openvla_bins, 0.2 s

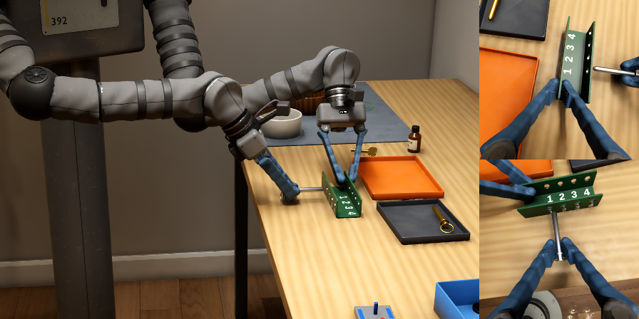R 102 62 1615, 58 74 34, 9 36 -93, 9. L 223 41 1671, 5 97 -24, -100 3 -8, 2. Camera 667, 0 -93 -36

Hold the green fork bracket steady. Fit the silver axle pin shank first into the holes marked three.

130 134 112 128 128 128 0 128 128 128 128 128 128 1
